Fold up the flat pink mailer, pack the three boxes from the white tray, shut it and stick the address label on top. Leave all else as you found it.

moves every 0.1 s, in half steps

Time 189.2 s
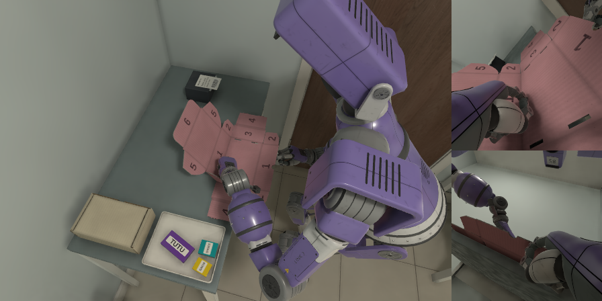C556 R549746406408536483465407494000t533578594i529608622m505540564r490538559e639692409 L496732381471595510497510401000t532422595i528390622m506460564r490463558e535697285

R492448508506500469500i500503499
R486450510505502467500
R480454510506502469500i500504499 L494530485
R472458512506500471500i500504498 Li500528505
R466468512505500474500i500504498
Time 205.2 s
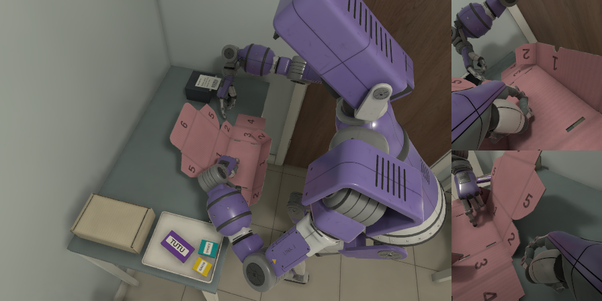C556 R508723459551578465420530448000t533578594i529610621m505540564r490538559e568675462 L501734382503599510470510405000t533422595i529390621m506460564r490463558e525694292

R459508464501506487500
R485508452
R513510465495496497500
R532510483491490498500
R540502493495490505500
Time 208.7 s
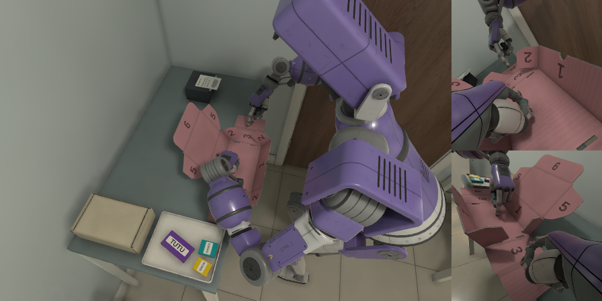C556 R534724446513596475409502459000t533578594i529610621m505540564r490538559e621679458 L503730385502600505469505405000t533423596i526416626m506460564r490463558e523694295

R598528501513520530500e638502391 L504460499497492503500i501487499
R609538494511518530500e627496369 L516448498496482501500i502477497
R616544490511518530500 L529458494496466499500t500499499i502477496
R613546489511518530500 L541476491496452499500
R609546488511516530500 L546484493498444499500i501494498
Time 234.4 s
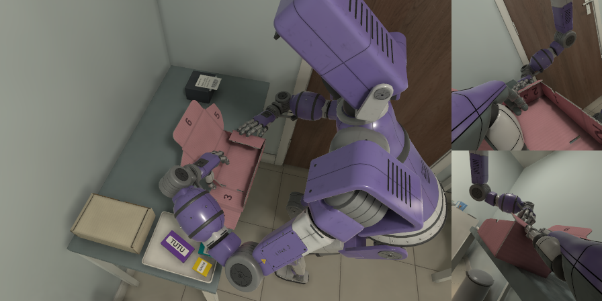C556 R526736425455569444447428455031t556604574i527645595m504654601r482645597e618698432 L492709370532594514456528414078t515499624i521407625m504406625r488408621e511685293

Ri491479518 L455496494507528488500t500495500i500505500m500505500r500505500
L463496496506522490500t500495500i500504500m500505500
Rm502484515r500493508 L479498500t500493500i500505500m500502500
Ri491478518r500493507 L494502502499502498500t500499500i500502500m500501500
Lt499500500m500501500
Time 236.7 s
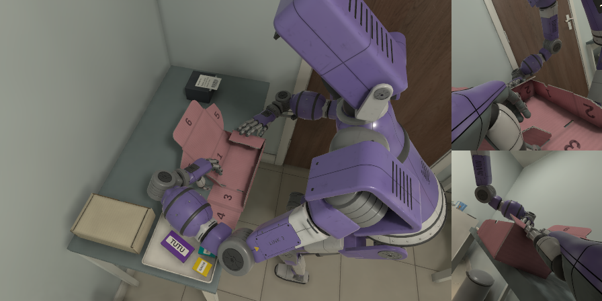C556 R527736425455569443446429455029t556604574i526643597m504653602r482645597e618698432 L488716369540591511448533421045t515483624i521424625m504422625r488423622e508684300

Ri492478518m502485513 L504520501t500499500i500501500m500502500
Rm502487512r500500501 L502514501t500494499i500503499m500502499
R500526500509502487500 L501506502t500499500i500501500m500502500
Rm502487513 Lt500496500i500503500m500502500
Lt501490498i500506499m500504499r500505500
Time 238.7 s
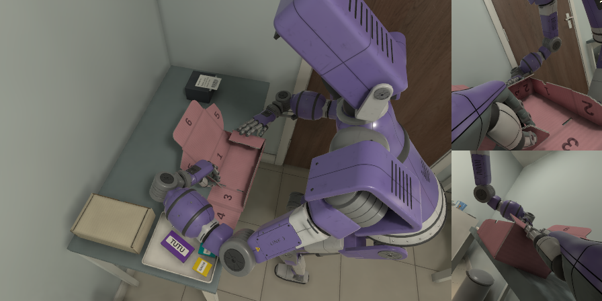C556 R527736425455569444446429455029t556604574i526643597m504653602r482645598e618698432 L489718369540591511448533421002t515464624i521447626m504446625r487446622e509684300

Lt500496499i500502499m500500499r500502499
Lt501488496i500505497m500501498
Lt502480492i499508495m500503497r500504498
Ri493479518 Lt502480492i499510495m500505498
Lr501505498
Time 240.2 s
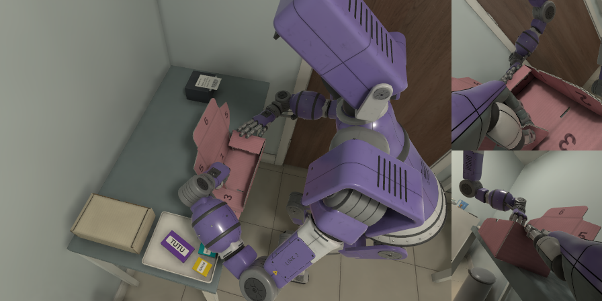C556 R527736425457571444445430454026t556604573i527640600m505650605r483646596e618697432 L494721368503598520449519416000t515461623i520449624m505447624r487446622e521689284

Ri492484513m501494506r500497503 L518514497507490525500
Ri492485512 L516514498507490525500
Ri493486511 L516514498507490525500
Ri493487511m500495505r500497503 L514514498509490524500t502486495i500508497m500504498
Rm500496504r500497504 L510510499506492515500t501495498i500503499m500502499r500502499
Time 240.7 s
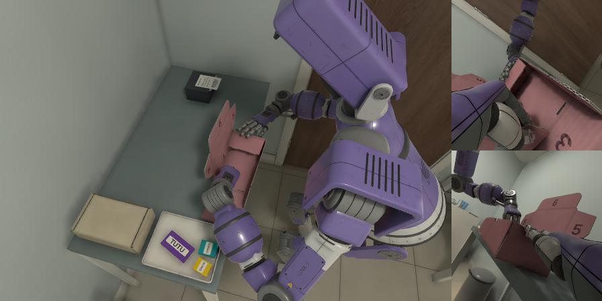C556 R527736425457571444445430454026t556604574i526640600m505650606r482646596e618697433 L498723368476593527453513413000t515461623i520448625m505447624r487446622e533691275

Rt498499502i493488510 Lt500501500i500499500m500499500r500499500
Ri494489510m500497503 L502508499i500499500m500499500
Rt498500503i494489509m500498503 Lt501502500i500498500m500498500r500498500
Rt501499503i494490509m500498502r500496505 Lt501502500i500498500m500497500r500497500
Ri494490509m500498502 Lt501505500i500494500m500494500r500494500
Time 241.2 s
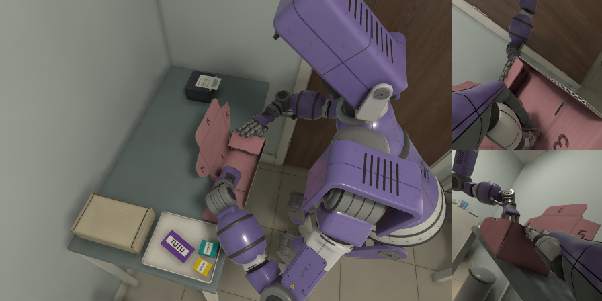C556 R527736425457571444445430454027t555604575i526641599m505652604r482646596e618697433 L498724368475593527454513412004t515464623i520446625m505444624r487443622e534691274

Rt498499502i494491508 Lt500506500i500493500m500494500r500492499
Rt500499502i495491508m499498502r500496504 Lt500504501i500493501m500495501r500494499
Rt499499502i495491508m499499502 Li501496501
Ri495492508m499499502r500496505 L500498500t500503501i501496501m499496501r500497500
Ri495492508m499498502r500494507 L503482495499504498500i501497500
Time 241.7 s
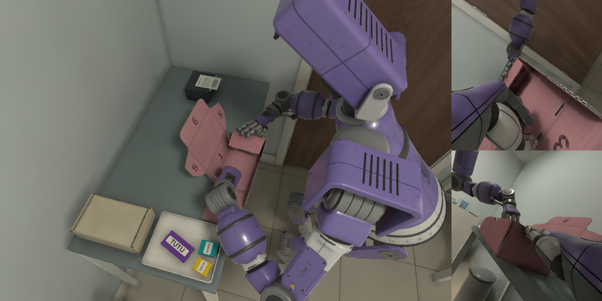C556 R527737425457571444445431454030t555604575i526642598m505654601r482647595e618697432 L499723368476593527453513413018t515470624i521437626m504437625r487435621e534691274

Rt500499501i495492508m499497503r500493507 L504462493497508497500t500501500i500498500m500498500r500499500
Rr500495506 L507454494498508494500t500504500i500496500m500496500r500497500
Ri496492508r500493507 L510458499499506490500t500501500i500498500m500499500r500499500
Rt499500501r500492508 L512468507498500486500t500506500i500495500m500495500r500495500
Rt501500500 L515478517499496482500t500501500i500499500m500499500r500499500
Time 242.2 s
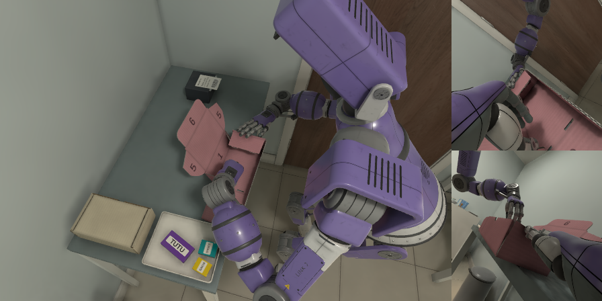C556 R527737425457571444445431454029t555604575i526643597m505653602r482646595e618697432 L502713368484595526451516414027t515474624i521432626m504432625r487432622e529688274

Rr501492509 L517482522500492479500t500506500i500494500m500494500r500494500
Rm499498502r500492508 L517486524500490477500t500501500i500499500m500499500r500499500
Ri496492508r500492509 L518486526500490477500t500507500i500494500m500494500r500494500
Rr500491510 L520486526500492479500t501501500i500499500m500499500r500499500
Ri496492507r500492509 L520486526500490479500t501506500i500494500m500494500r500494500
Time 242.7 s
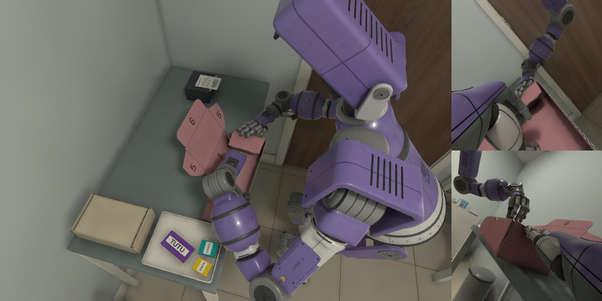C556 R527737425457571445445431454029t555604575i526643597m505653602r482647595e618697432 L508709374502597526463525411036t515479624i521427626m504427625r487427622e528691280

Rr500490510 L520488526500490479500t500505500i500495500m500495500r500495500
Rt502500500r500490511 L511492518500494485500t500505500
Ri497492508r500489511
Ri497491509m498498502r500489512
Rt503499500
Ri497492508r500488512
Rt503499499
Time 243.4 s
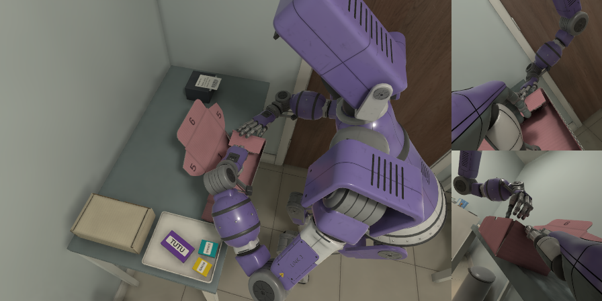C556 R527737425456571445445431454029t555604575i527643597m505653602r483647596e618697432 L511707377509596526468528409046t515484624i521422626m504422625r487422622e527692283

Rt504499499
Rt503499499r500487513 L500500500
hold
Ri496492508m498499501
Rr500486513
Rt501500500r500486514
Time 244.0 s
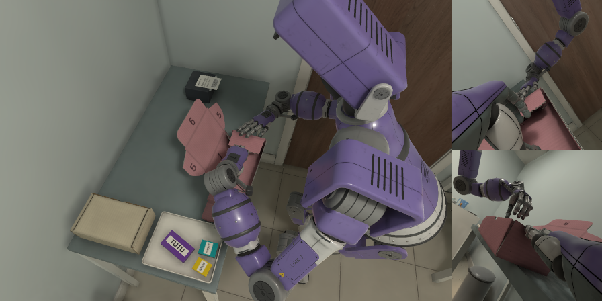C556 R527737425456571445445430454029t556604574i527643597m504653602r483646596e618697432 L511707377509596526468528409046t515484624i521422626m504422625r487422622e527692283

Lt503499500i500497500
Rr500486514 Lt527485499i501481499m500489502r500496501
Ri496493508m500499502r500485514 Lt548463487i503458490m500472502r499483502
Lt550443470i504447479m500440489r497456493
Rt502500499m500499501 Lt525433456i504454474m500439478r496443479
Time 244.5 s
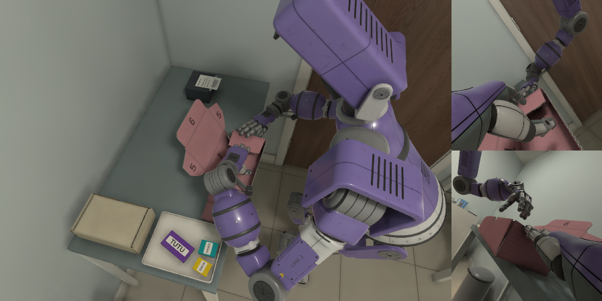C556 R527737425456571445445430454029t556604574i526643598m504653602r483646596e619697432 L511707377509596526468528409050t561453614i524384618m504392628r486403623e527692283

Rt501500500i497493507m500500501r499485514 Lt496443459i503477484m501459480r496452474
Ri497494507 Lt484466476i501492493m501481484
Rt500500501 Lt486485490i501498497m500498498r500495496
Ri497494506m501499501r500485514 Lt496502504i501505504m500520513r501510509
Rt498500500 Lt494510512i502514511m500577517r503549523
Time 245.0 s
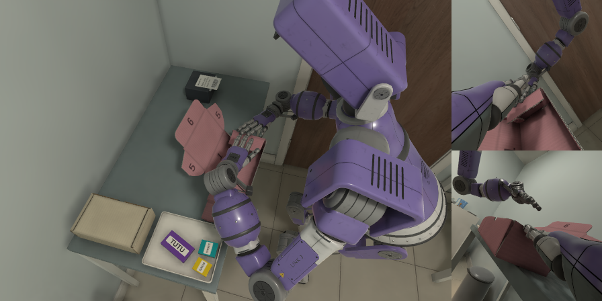C556 R527736425456571445445430454031t557603574i526644596m504654602r482645597e619697432 L511707377509596526468528409027t558397574i526360601m504351607r482357600e527692283

Rt501500500r500485514 Lt487518517i503521516m501605480r506593501
R499522498t499500500i497492509m501500500 Lt478521516i502523515m501584445r507593454
Ri498493507 Lt480514508m501538446r505557438
Ri498492508 Lt487505501i500511505r502514455
Ri498494506 Lt495503501m500500493
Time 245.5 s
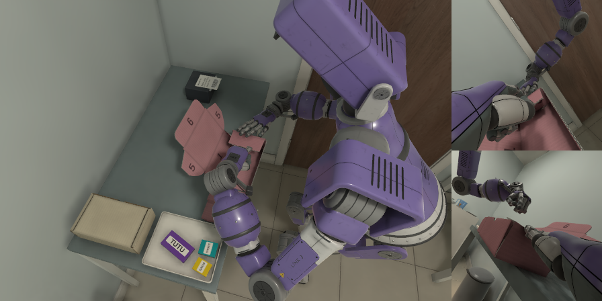C556 R527736426456571445445430455030t556604574i526644597m505654602r482644598e619697432 L511707377509596526468528409000t533419594i529388620m505461570r490463563e528692283

Ri498492508 Lt500503501m500499494r500499496
Ri498493506r500486512
Ri498492507 Lt500502500
Ri498493505m499500500r500487512 L490500480493494491500
Ri498493506 L472498437482482474500
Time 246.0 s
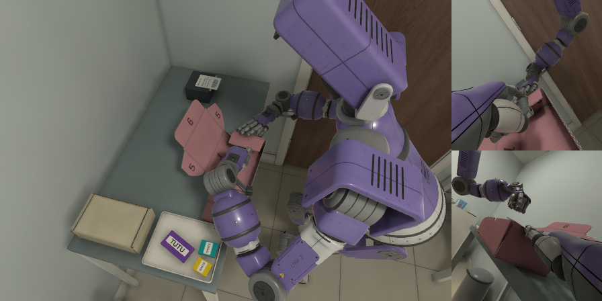C556 R527736426456571445445430455030t556604574i526644597m505654602r482644598e619697432 L510707376510596525470527408000t533422594i529390621m505460564r490462559e527692282

Ri499495503 L457500406475472461500
L451502401472468458500
Rt499501500i499496504m500499500 L447508407473468456500
Rt500501500i499494506 L439518417477470455500
Rm499498502r499485514 L434526427479470456500
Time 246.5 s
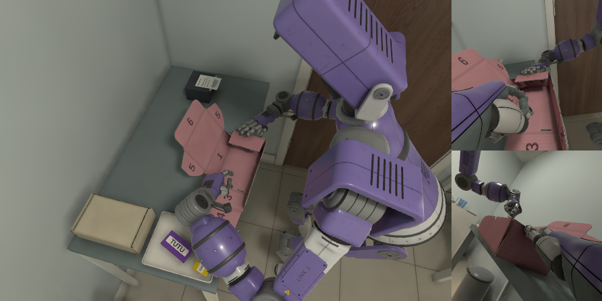C556 R527737426456571445444430455030t555604574i526644594m505655600r483646596e619697432 L498708350543590510505509401000t533422594i529390621m505460564r490462559e525683269

Ri499494507r499484515 L428532437481468455500
Ri499494507 L425536457483470453500
Ri499493508 L424540482483470449500
Rm499498503 L421540508482470445500
Rm499497503r499483515 L426540531484472444500
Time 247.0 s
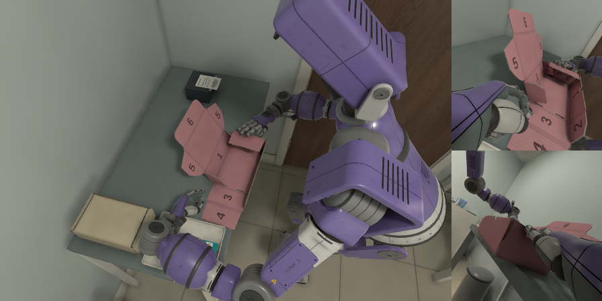C556 R527737426456571445444430455030t555604574i526644595m504655600r483646596e619697432 L480717341577562515532484407000t533422594i529390621m505460564r490462559e514681279

Ri500495506m499497504 L444534553490474451500
Rr499483515 L474526572497480459500
Ri500494507r499483515 L502520574503486472500
Ri500493508 L522514562506490486500
Rm499498503 L531510545507494496500
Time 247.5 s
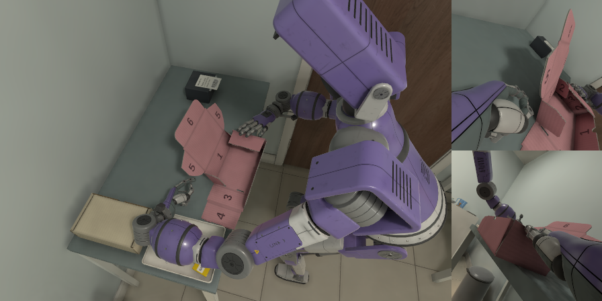C556 R527737426455571445445430455030t555604574i527644596m504654601r483645597e619697432 L475722358590534529539471413000t533422594i529390621m505460564r490462559e507683298

Ri499492508r499483516 L534506538508498500500
Ri499492508m499499502 L530504527510506512500
Rm500497504 L523502508516516535500
Rm500497503 L515498494521522544500
Ri500493508 L514498490523522537500
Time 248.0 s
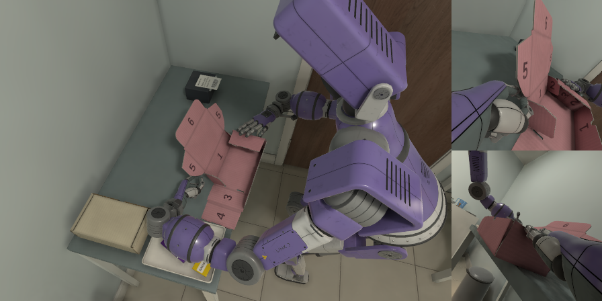C556 R527736426455571445445430455029t555604574i526643597m504654602r483645598e619697432 L482723362584548526534490407000t533422594i529390621m505460564r490462559e514688295

Ri500493508m500498502r499484514 L514500490525520528500i500501501
Rm499498501 L514500492525520522500i500502501
Rm499497502 L513502494519518517500
Ri499493507 Li501501501
Rm499496503 L502500499502502501500
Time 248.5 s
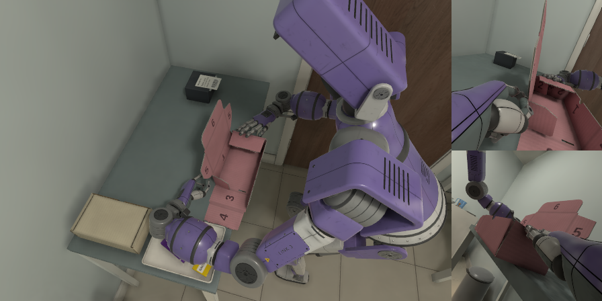C556 R527737426455571445445430455029t555604574i528643597m504653602r481644599e619697432 L485723360577559523520512403000t533422594i528391622m505460564r490462559e515689294

Ri498493507
Rt500499501 Li502500500
Rm500498502 Li502499499
Rm500498503r501486513 L502502499
Rt499500501r501486512 L506502498502500501500
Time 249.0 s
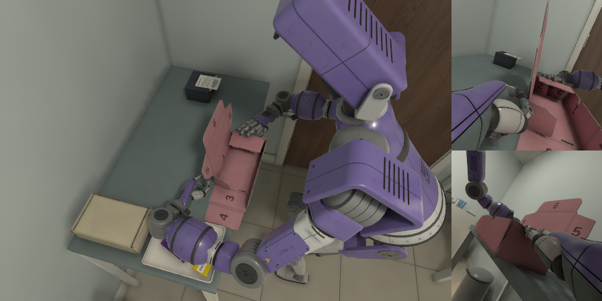C556 R527737426456571445445430455029t556604574i527643597m504652602r481644599e619697432 L486723360577559523520512403000t533422594i529390621m505460564r490462559e516689294

Rt502499501 L509500495
Ri498494506m499497504r501486512 L513500494503500503500
Rt500500501r502487512 L509502495
Ri497494506 L503502497
Ri497495506m499498502
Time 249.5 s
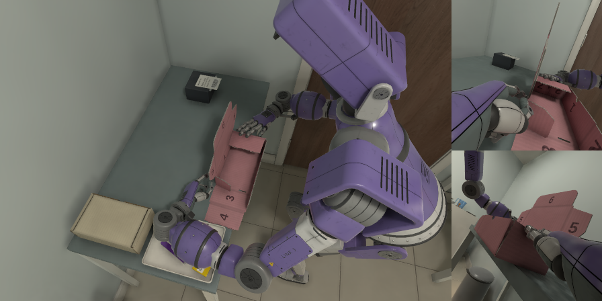C556 R527737426456571445444430455028t555604574i528643597m504652603r482644598e619697432 L488723359576560525520514403000t533422594i529389621m505460564r490462559e518690291

Rt502499501m499499502 L500500500i501502501
Rr502487512
R501516498509500489500i497494506
R502512501515500487500t500500501r503490509 Li500501500
R501510504521498486500t501500500r503491508
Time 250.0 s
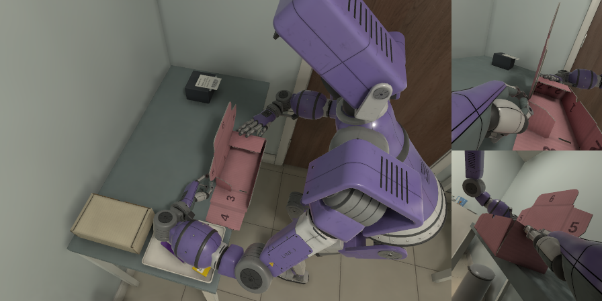C556 R527737426457573447443432453031t556604575i527644596m505654601r481641601e620697433 L488723359576560525520514403000t533422594i530390621m505460564r490462559e519690291

R502508506525498487500m499496504r503492508
R504510505521500488500t499500500r503492507 L498500501499496498500i499501500
Rt502499500m499497503r503493506 L496500501494492493500
Rt501500500i497493507r504493507 L492500500489490491500i499500500
R499516498i497492508r504494506 L490500503489490489500
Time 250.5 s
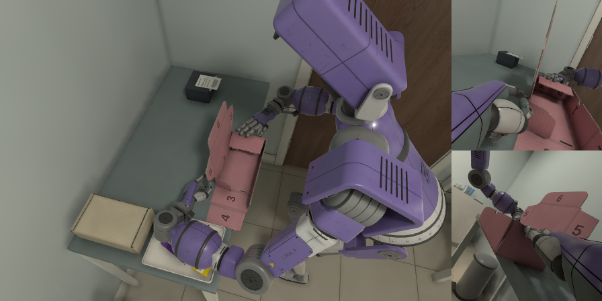C556 R527736428459579454441439447031t556604575i527645595m504655601r481642600e622695435 L487723359577558526525509404000t533422594i529391621m505460564r490462559e519690291

Rm499496504r504494506 L492500502491490490500i500499500
Rt501500500 L494500502494494493500
Ri496492509m499496505r504495505 L498500501
Rm499496505r504496504
Rt502499499i496491509m499495505
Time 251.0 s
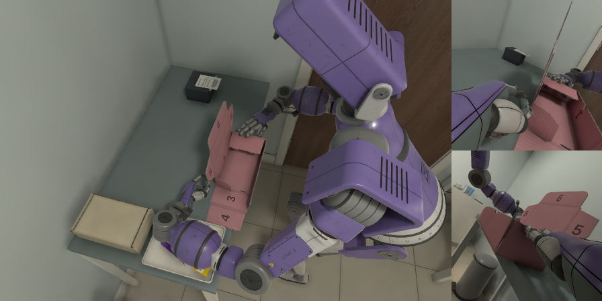C556 R527736428459579454441439447031t556604574i527645595m505655600r482642600e622695434 L487722360579555527530504405000t533422594i529390621m505460564r490462559e518690291

Rt500500499r504496503 L492502492497498497500
R499518498i496491510m499495506r504497503 L481502476490492486500
R501520498i496491510m499495506r504498502 L472500460484486480500
R501520498t499501500i496490511r505498503 L471498450481484483500
R499520498508500492500t502499501i496490511 L479494439479488493500
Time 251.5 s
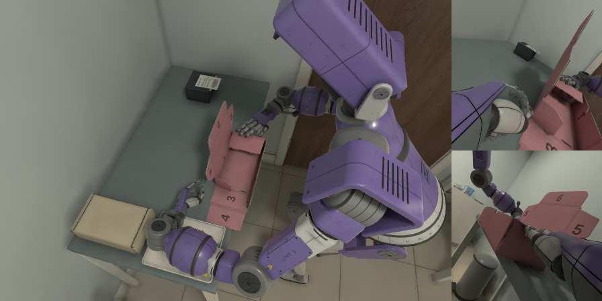C556 R527736428459579454441439447032t556604573i527646594m505655600r482643599e622695434 L482722352583549528537490408000t533422594i529390621m505460564r490462559e516687288

Rt501500501m499493508r505498502 L495486429477494508500
Rt499500501i496488512 L518474432484502525500
Ri496487513m498492508 L546464450494516539500
Rt498500501r504499501 L562462476502526545500
Ri496487513m498491509 L568462504506528544500
